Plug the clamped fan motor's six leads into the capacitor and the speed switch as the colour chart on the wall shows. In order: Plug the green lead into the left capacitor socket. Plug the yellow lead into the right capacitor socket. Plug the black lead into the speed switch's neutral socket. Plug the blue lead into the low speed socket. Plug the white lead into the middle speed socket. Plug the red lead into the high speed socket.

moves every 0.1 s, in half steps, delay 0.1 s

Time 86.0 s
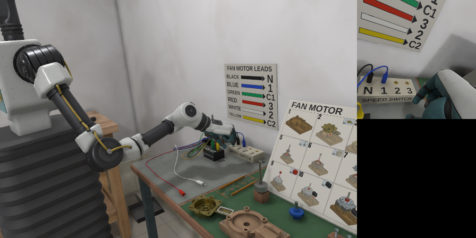C516 R538600499526593525597474495009t515529624i515564625m507544571r490541563l478541558e433576446

R442500464464484492500m500500502l501500501
R444500465463482494500r500499501l501500501
R446504465463482494500r500499501
R447504466462484495500l500499501
R448508469462484495500
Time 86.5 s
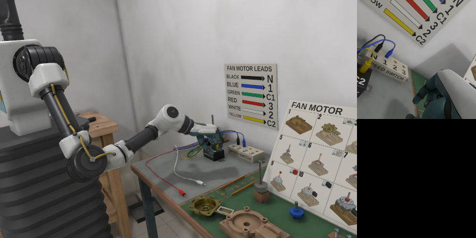C516 R523600486532595496593469521009t515530624i515564625m506544574r490540566l479540559e423577434

R450508470464484496500
R452510471463484498500
R453512473463484498500
R457514475461484497500
R457516478461484497500
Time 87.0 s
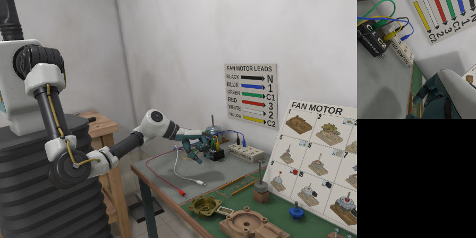C516 R510603477538588470587477543009t515530624i515564625m506544574r490540566l478539560e413577428

R461518479461484497500
R464524483463484498500
R471528486464484496500
R478528490467484495500
R486526493473488496500
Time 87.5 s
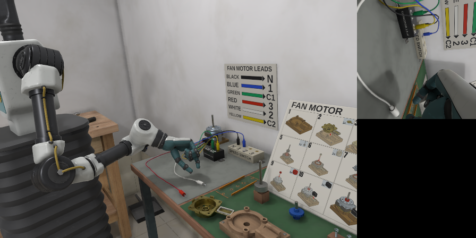C516 R502607471545575451580491559009t515530624i515564625m506544574r490540566l478539560e401579429

R492520498481492498500
R499510502489494499500
R501502503
R501498503500500500500
hold
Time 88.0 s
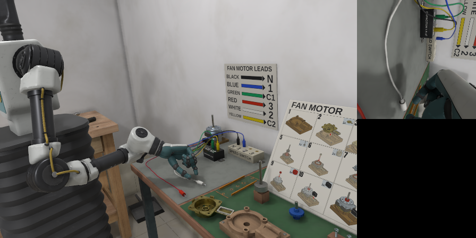C516 R500612469551564443574501567009t515530624i515564625m506544574r490540566l478539560e397580431

R502498501
R519500498500504500500
R534508494500506500500
R531524495500506500500
R519536498
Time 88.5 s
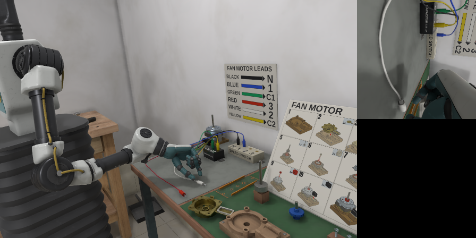C516 R504614468549564441576500564009t515530624i515564625m506544574r490540566l478539560e400580431

R506530501
R499516502
hold
R499500502
Ri500501500
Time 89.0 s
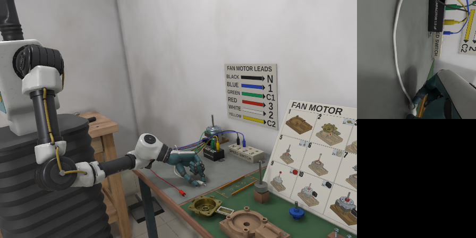C516 R505619468549564441577500564009t515530624i515564625m506544574r490540566l478539560e401581433

Rt501505499i501496499m500500499r500501499l501500499
Rt501509498i501492498m500500497r500500497l501500497
Rt502514496i502487496
Rt502513496i502487496m500500497r500500497l501500497
Rt501511496i502488496m500500497r500500497l501500497
Rm500500497r500500497
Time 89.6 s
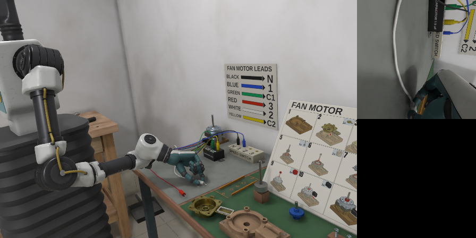C516 R505619468549564441577500564000t515537622i516559624m506544570r490540563l479539557e401581433

R499490502505504498500i502488496m500500497r500500497l500500498
R503482504512508497500m500500497r500500497l500500498
R510472507520512496500t501509498i501490497m500500497l500500498
R515466510526514497500t501504499i501496499m500500497r500501498l500501498
R520466514530518497500t501502500i501497500m500500497
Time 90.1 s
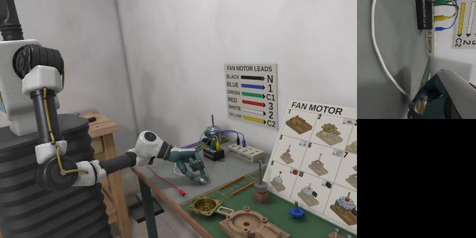C516 R507616469547569445581492558000t515536623i516559624m506544566r490540559l479539553e402581432

R525468518532520498500m500501498l500501499
R528472520532520498500t500504499i500496499r499501499l500501499
R528474520532520498500t500505499i500495499
R530476521532520498500r500502499l500501499
R532478522533522496500l500501500
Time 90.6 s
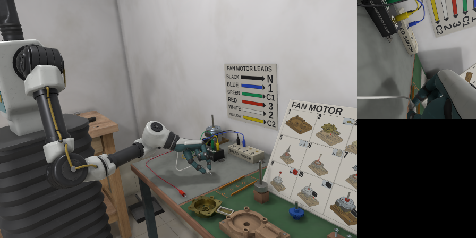C516 R513610473540582460589476539002t515535623i516559625m507545563r490541557l478541552e409580433

R532480522533522496500t501506499i501494498
R531480523532520498500
R533480524532520498500
R533482524534520498500
R534484523534520498500
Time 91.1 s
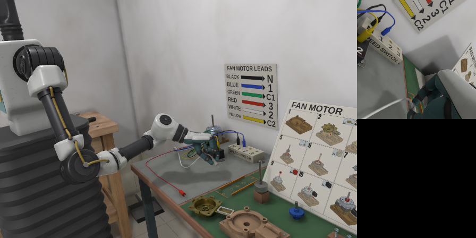C516 R521606479536591478593466513001t515536624i516559625m507545563r490543557l478542552e417580438

R534484523534520498500
R533486524531520499500
R535486525531520499500
R535488525531522499500
R535490525532522498500
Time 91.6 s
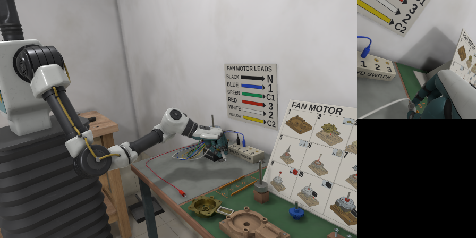C516 R531603486535594499593466486001t515536624i516559625m507545563r490543557l478542552e424580445

R534490527534522498500
R536490526534520498500
R536490526533520500500
R536492526531520499500
R535492528531522499500
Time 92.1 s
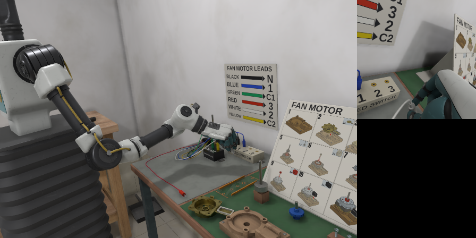C516 R540601493537591520587474459001t515536624i516559625m507545563r490543557l478542552e431578453

R535494530531522499500
R536494531533522500500
R537498529533520500500
R536500531531520499500
R535502530529520500500
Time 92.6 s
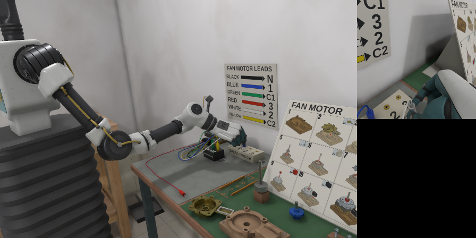C516 R551601501542582538578489438001t515536624i516559625m507545563r490543557l478542552e438575463

R529504527521516501500
R523504522515510501500
R510502511508506502500
hold
R496496498
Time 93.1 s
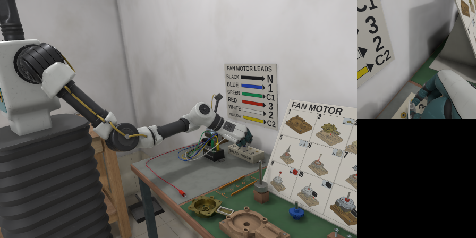C516 R557602507546577545571500429001t515536624i516559625m507545563r490543557l478542552e443572471

hold
hold
R506496510502500501500
R516498518504500502500
R519502520505500503500
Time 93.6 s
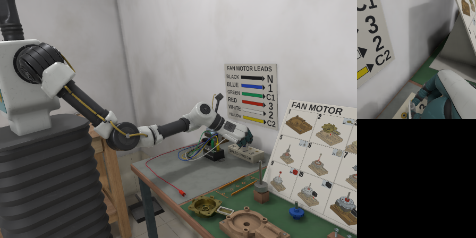C516 R558602508545577546570501429001t515536624i516559625m507545563r490543557l478542552e444571472

R516508517503500504500
R510508511
R504506506
R497508501
R497506501
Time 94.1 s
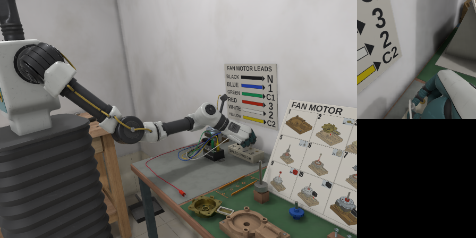C516 R562605511544577547570503429001t515536624i516559625m507545563r490543557l478542552e448568477

R496506500
Rt501508497i501493498
Rt500504498
Rt500504499i500496499l500500499
Rt499498502i499502502m500499511r500498509l501497508
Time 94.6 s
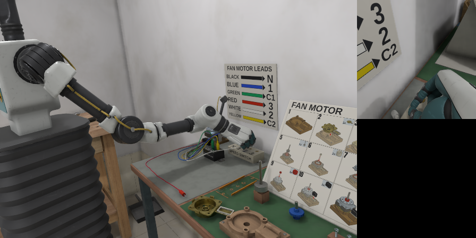C516 R562607511544577547570503429000t516541622i517554623m507545563r490543557l478542552e447567477

hold
R497494501t499500502i499500502
Rt499502501i500497501
Rt500504500i501495500
Rt500506498i501493498
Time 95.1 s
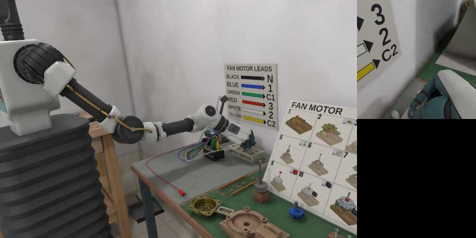C516 R562606511544577547570503429000t515541625i516555626m507544574r490541566l479539559e448567478

Rt501513496i502486495m500500497r500500498l500501498
Ri502487495r500500497l501500497
Rt501505498i501495498m500500497l501500497
R497494501m500500497r500500497l501500497e504508497
Rt501504498m500500497r500500497e502516496
Ri501495499m500500497l500501499e503526495
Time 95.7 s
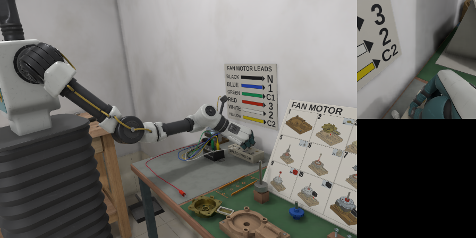C516 R562606512544577547570503429000t515542624i516553626m507544570r490540562l479539556e448568477

R498492499i501496499r499501499l500501499e505530494
Re505536494
Re507540494
Rt500504499m500500501e507542494
Rt500503499i500499500m500500502r500500502l500500502e510542494
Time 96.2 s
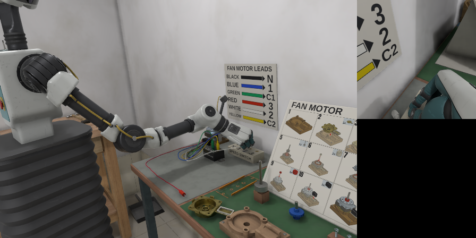C516 R562606511544577547570503429000t515541624i517551625m507544568r490541560l479540555e448576476

R497496501i500501500m500500503r500499503l500499503e503506499
Ri500500499m500500504r500499503e497476501
Rt501506498i501497499m500500501r500500501l500500501
Rt500504499i500499500r500500499l500500499
Rt500503499i500501500r500501500l501500500
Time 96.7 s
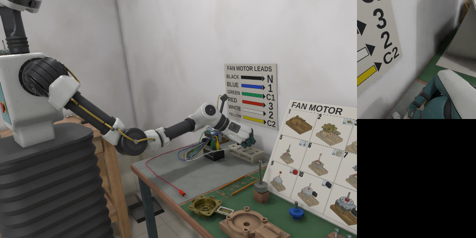C516 R562605512544576547570503429000t514540624i517550625m507544571r490540563l478539557e449578476

Rt501504498i500499499m500500501r500500501
Rt501505498i501497499m500500499r500500499l501500500
R498494499t500504499i500499500r500500499
Rt500504499m500500499r500500499e504508497
R496494500t501505498i500499499e505518498
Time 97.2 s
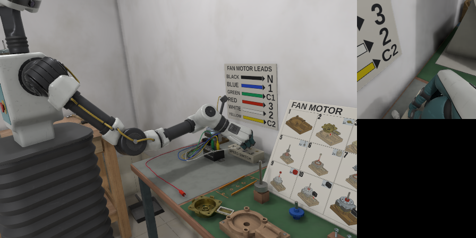C516 R562606511544577547570503429000t514539624i518550625m507544570r490541563l479539557e448578476

R496496500t501505498r500500499l500500499e506528496
Rm500500499l500501499e508532497
Rt500504499i500500499e511536496
Rt501504499e512538497
Rm500500501e512538497
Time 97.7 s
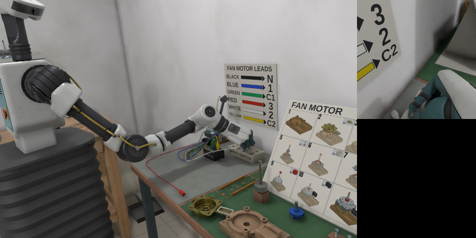C516 R562606511544577547570503429000t514539624i518550625m507544569r490541562l479540556e450585476

Ri500501500r500500501l500500501e514536498
Re513532500
R497494501e512526499
R497496501t500504498e509520500
Re507514499
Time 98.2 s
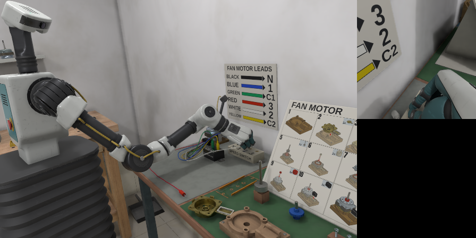C516 R562606511544577547570503429000t514539624i518550625m507544570r490541563l478540557e452594475

hold
Rt501505499i501500500
Rt501505499m500500499r500500499l501500499
hold
Ri500501500r500500498
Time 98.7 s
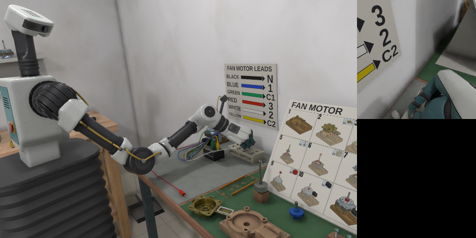C516 R562606511544577547570503429000t514539624i519550625m507544570r490541562l479540556e453596475

Rt500504499i500501500r500500499
R502496501497504501500t500501499i500503501r500501500
R505494503496508503500t500493500i499511502m500500502r500500502l500500502
R511492505493514506500t500486500i499519502m500500505r500499503l500499503
R515494510489518508500t500486500i497520501r500498503
R519494516486524511500i497514500r500500502l500499502
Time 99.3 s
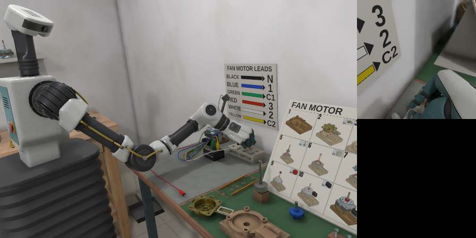C516 R563606512544579543566503425002t514534624i518558627m507544571r490541563l479540557e455594479

R519498520483526512500t501497500i498503498r500500502
R514500522483526512500l500500501
R509504524486526511500t501501501i500497499
R501506525487522509500i500498500
R496506522490516506500t500502500
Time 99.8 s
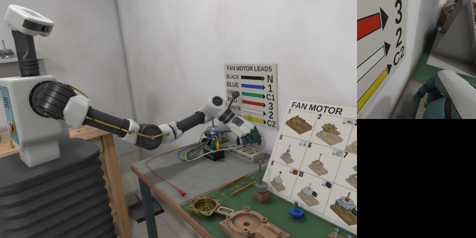C516 R568607516543588522548499412016t515525624i516568626m507544574r490540566l479539559e461579497

R493504514494508504500
Rt500501500
hold
hold
hold
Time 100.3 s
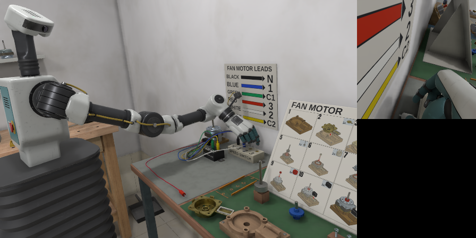C516 R568608519541590515542496409013t515527624i516567626m507544574r490540566l479539559e463571503

hold
R494508499
R494518499t500501500
R493524501
R495520502
R495516502
